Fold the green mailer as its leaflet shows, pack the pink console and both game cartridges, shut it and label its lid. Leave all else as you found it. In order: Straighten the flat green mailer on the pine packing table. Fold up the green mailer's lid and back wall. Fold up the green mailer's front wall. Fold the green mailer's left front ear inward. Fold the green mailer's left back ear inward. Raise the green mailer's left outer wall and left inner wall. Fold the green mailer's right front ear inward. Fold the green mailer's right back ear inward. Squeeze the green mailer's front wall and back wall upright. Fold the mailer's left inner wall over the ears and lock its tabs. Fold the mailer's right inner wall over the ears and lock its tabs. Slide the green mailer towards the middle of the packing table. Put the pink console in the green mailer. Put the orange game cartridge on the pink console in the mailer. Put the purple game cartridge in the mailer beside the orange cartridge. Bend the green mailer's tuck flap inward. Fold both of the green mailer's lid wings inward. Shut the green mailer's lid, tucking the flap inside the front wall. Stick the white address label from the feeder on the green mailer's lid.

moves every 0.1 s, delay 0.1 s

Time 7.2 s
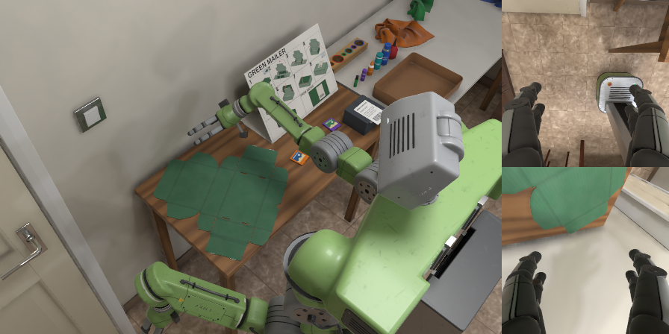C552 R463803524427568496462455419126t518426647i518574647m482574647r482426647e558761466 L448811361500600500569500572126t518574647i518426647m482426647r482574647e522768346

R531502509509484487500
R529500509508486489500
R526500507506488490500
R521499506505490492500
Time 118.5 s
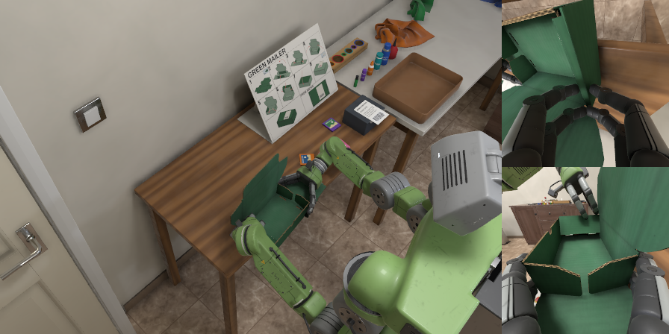C552 R533843481435522427425500566126t518415640i518580645m482575646r482424642e609803463 L497833446497578562429542443012t519512644i518484643m482496641r482508642e554806358

L501501499504506482500t500498500i500493502m500495503r500502502
Rm500496501 L501502498505505482500t500499500i500493502m500495502r500504502
L502503496507504482500i500495501m500495501r500505502
Ri500495502m500497501 L502505495508503481500t500499499i500496501m500496501r500506502
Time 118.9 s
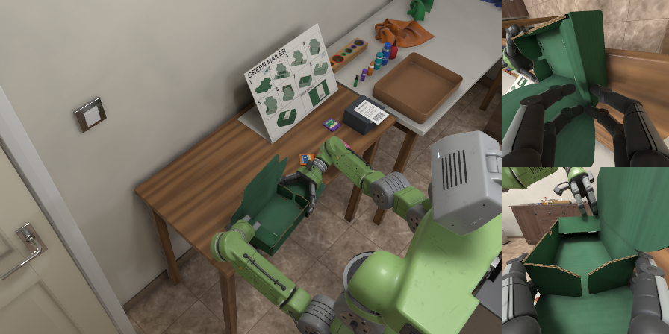C552 R533843481436522427425500566126t518415640i518580645m482574646r482423642e608803463 L497833446521572566437562453021t518514646i518477645m482490645r482507643e546803361

L502506496508503481500t500499499i500496500m500496501
L501506496507503482500r500507503
L501506496507503482500i500497501m500498501r500508504
L502506496507503482500t500500501m500498501
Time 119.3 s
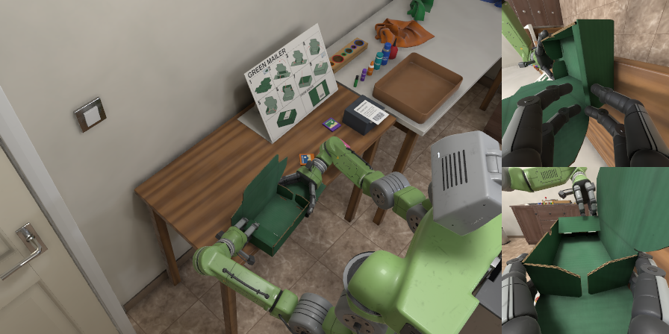C552 R533843481436522427425500566126t518415640i518578645m482574646r482423642e608803463 L497833444541555572454581464026t518515646i518473646m482486646r482507642e539802362

L502506495507503482500
L502507495507503482500t500503500m500496500r500512504
L502506496506503483500t500504500i500501500
L502505498504502489500t500504500i500510500m500497500r500514504
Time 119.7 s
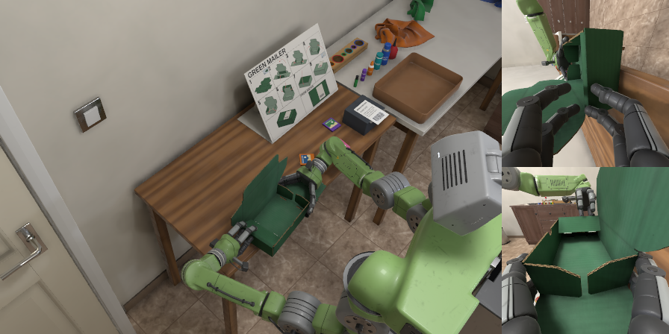C552 R533843481436522427425500566126t518415640i518578645m482574646r482423642e608803463 L497833442556534575475594476029t518516647i518471647m482484646r482507643e532801363

L503504500501501495500t500503500i500509500m500498500r500516505
Lr500514504
Lr500511503
L503502501499500500500r500509502
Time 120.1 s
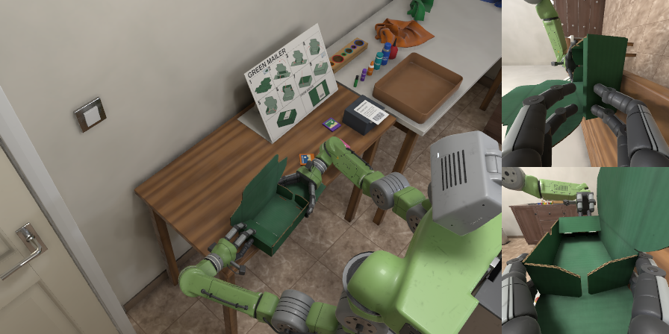C552 R533843481435522427425500566126t518415640i518578645m482574646r482423642e609803463 L497834441560526576484597480025t518520647i518479647m482481646r482519646e529801364

Rr500508503 L504503503496499502500
L505505504494497505500r500503501
L505507504492498506500r500501501
L505508504491499506500r500499501
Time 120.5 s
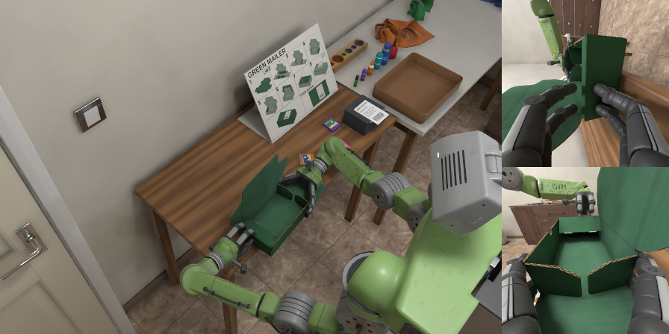C552 R533843481435522427425500566126t518415640i518579645m482574646r482423642e609803462 L498835442557531576481595475024t518520646i518480647m482480646r482525647e531802364

Rr500507502 L502506504494501504500r500495500
L500504505498502502500r500494499
L497503506499503500500t500501501i500501500
L496502507500504500500t500501501r500494499
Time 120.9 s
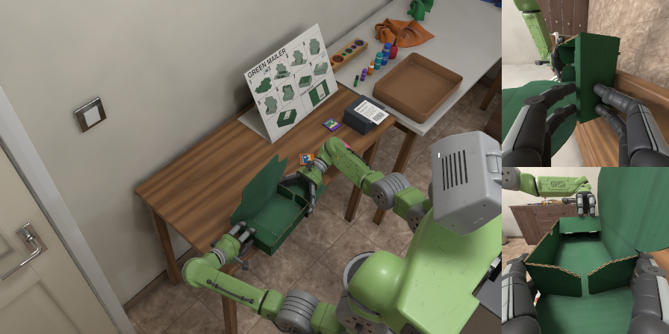C552 R533843481435522427425500567126t518415641i518579645m482574645r482424642e609803462 L498837443556541572475591468025t518520646i518478647m482479646r482525648e532801365

L496502507500505500500i500503499m500502500r500493498
L497501507500504500500r500493498
Li500504499m500503500r500492498
Lt500499499m500504500r500492498
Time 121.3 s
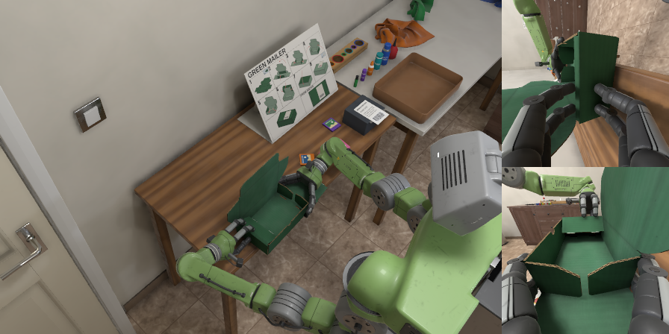C552 R533843481434522428426500567126t518415641i518581644m482575645r482424642e609804462 L496837446560541569473591470027t518521647i518478647m482478647r482523647e526799368

L502501501i500505499r500492498
Lr500491498
Lm500505499
Lr500491497
Ri500495502m500497501r500505501 Li500506499r500490498
Ri500498501m500499501r500502501 Lm500506499
Rt500499500i500501500m500501500r500499500 Lr500490498
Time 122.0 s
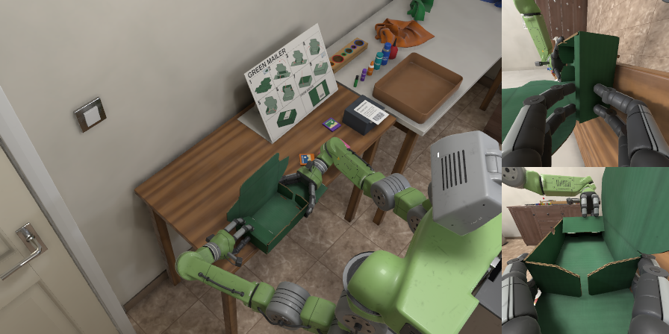C552 R533843481434522428426500567126t518415641i518581644m482575645r482424642e609804462 L495837446560541569473591470025t518520646i518478647m482478647r482521647e526799368

Rt500498499i500501499m500501500r500498500 Li500507498
Rt500498498i500501499m500501500r500498500 Lm500506498
Rt500498498i500501499m500502500r500498500
Rt500496496i500505496m500506497r500495500 Li500507497m500507497
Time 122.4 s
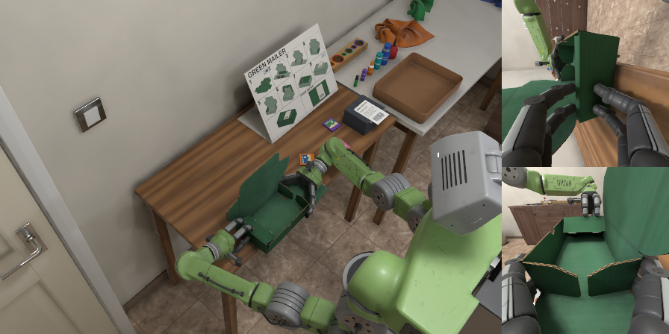C552 R533843480435522427426500567126t518413639i518584642m482578644r482421642e609803462 L495837446560541569473591470025t518520646i518479647m482479647r482520647e526799368

Rt500491493i500508494m500513491r500488495 Li500508497
Rt500486487i500512489m500517487r500481488 Lr500491497
Rt500485485i500515487m500516489r500480485
Rt500494494i500509493m500510494r500490492 Lm500507498
